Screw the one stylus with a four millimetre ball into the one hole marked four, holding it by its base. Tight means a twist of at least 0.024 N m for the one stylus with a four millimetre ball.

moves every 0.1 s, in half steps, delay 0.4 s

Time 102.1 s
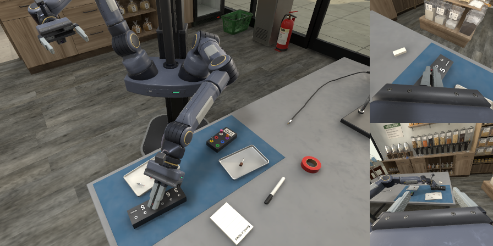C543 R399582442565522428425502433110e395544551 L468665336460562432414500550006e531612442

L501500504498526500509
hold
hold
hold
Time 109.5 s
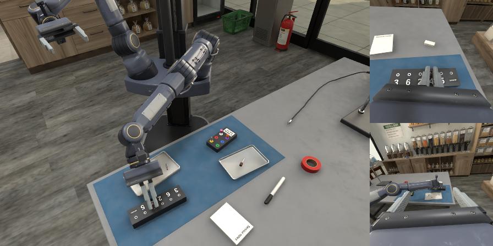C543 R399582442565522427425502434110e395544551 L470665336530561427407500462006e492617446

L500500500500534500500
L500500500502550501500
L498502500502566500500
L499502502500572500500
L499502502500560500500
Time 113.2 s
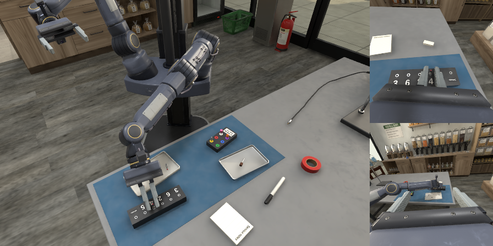C543 R399582442565522427425503434110e395544551 L470665336529561427407500463015e493616446

L500500502500516500500
L500500500500532500500
L500500500502550501500
L498502500502568501500
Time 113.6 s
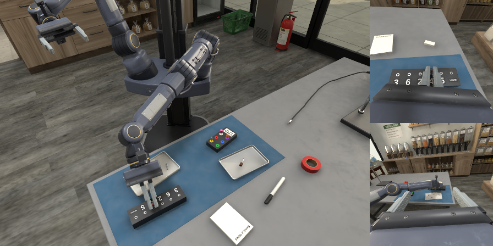C543 R399582442565522427425502434110e395544551 L470665336530561427407500462006e492616446

L499502502502570500500
L499502504500560498500
L499502504500550498500
L497502505500548500500
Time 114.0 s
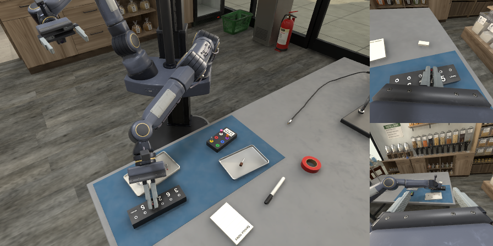C543 R399582442565522428425502433110e395544551 L469665336512561422401500485006e505606444

L499500504500546500500
L499500502500546498500
L499498502500546498500
L500498502500544500500
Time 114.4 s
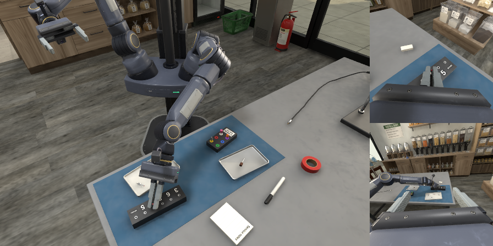C543 R399582442565522428425502434110e395544551 L469665336476561425405500531006e525605443

L500498502498542500500
L500498502498536500500
L501500504498524500500
hold
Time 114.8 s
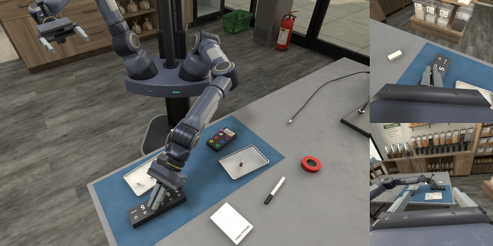C543 R400582442565522428425502434110e395544551 L468665336452562438421500561006e533620442

hold
hold
L503500503500500500510
L503500503500500500509
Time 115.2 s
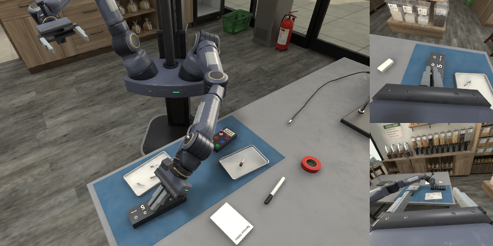C543 R399582442565522427425502434110e395544551 L468665337437561453440500580006e524627441

hold
hold
hold
hold
L500496502500498500500
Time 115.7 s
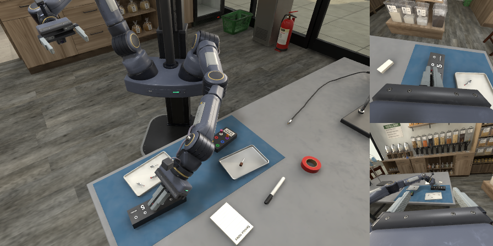C543 R399582442565522427425502434110e395544551 L468665337436561453441500581006e524627441

L502496500500484498500
L502498500500468498500
L502496501500460500500
L500498502500458502500
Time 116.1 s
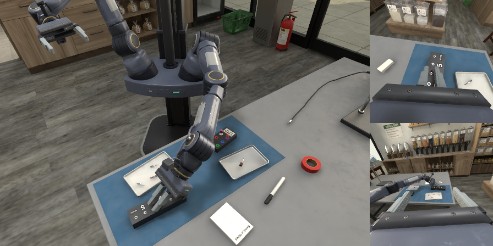C543 R399582442565522428425502434110e395544551 L468665337436561453441500580015e524627441

L502498501500456502500
L502498501500456500500
L502498501500454500500
L502498501500452502500
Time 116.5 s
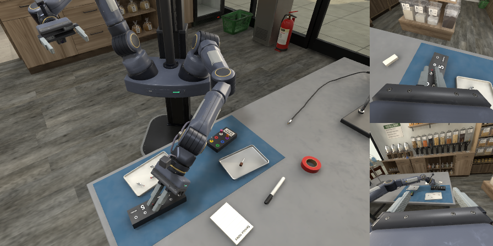C543 R400582442565522428425502434110e395544551 L468665336448562442426501567015e533623441

L504498501500450502500
L506498500500444500500
L506498500500432500500
L504498501500426500500
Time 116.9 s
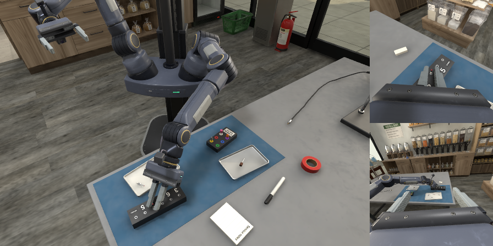C543 R399582442565522427425502434110e395544551 L468665336470562427408501539015e528609442

L503498503500438500500
L504500507500450502494
L506500507500470502500
hold
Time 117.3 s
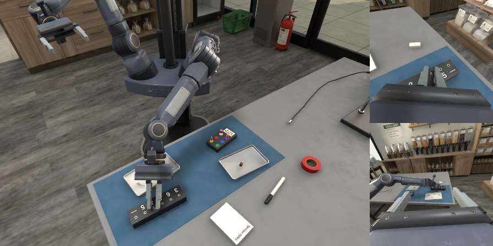C543 R400582442565522427425502434110e395544551 L469665336502561421400500498015e510604443

hold
L503500503500500500497
hold
L501500504500502500500
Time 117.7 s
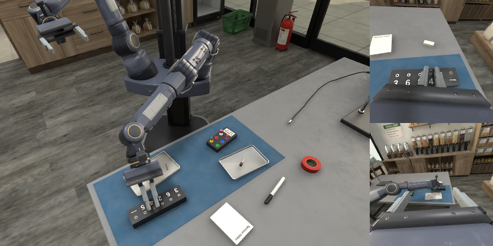C543 R399582442565522427425503434110e395544551 L470665336529562427407500463015e492617446

L500500502500516500500
L500500502500534500497
L500500500500550500500
L499502502502568500500
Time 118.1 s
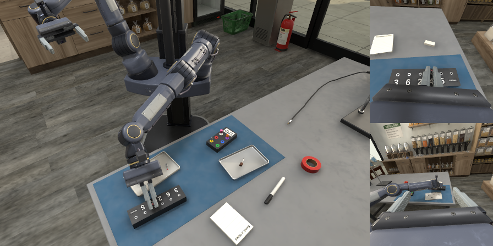C543 R399582442565522427425502434110e395544551 L470665336530561427408500462006e492617446

L499502502502570500500
L499502504502560500500
L499502504500550498500
L497502505500548498500
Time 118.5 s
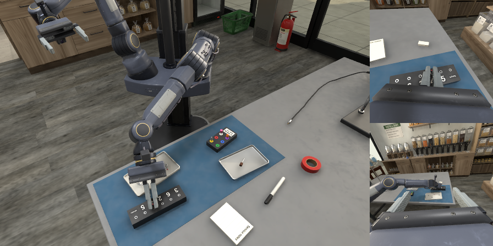C543 R399582442565522428425502433110e395544551 L469665336512561422401500485006e505606444

L499502504500546500500
L499500504500546500500
L499500504500546498500
L501500504500544498500
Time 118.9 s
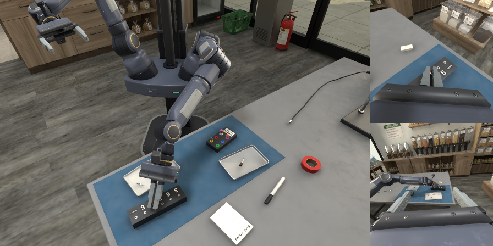C543 R399582442565522428425502434110e395544551 L469665336476561425405500531006e525606443

L501500504500542500500
L501500504500538500510
L501500504498524500509
L501500504498508500500
